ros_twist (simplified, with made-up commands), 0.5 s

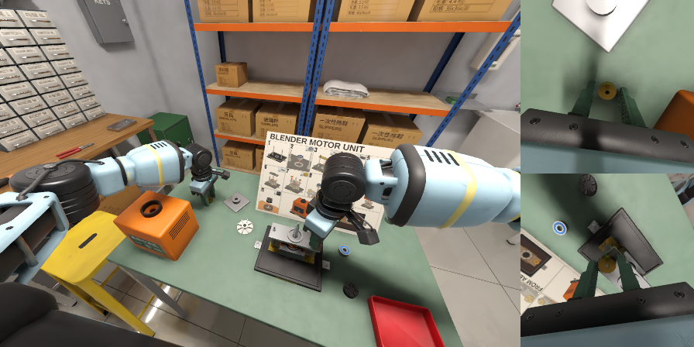R 448 -82 930, 0 0 -100, -82 57 0, 32. L 607 312 817, 0 0 -100, -99 10 0, 38. Base. Head 12 40. Camera 187 17 1345, 75 15 -64, 20 -98 0

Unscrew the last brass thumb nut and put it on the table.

right_twist: {linear: {x: 0.002, y: 0.000, z: 0.000}, angular: {x: 0.01, y: -0.01, z: -2.06}}
right_gripper: {position: 0.032}
left_twist: {linear: {x: 0.000, y: 0.000, z: 0.000}, angular: {x: 0.00, y: 0.00, z: 0.00}}
left_gripper: {position: 0.038}
cmd_vel: {linear: {x: 0.000, y: 0.000}, angular: {z: 0.000}}
head: {pan: 0.00, tilt: 0.00}
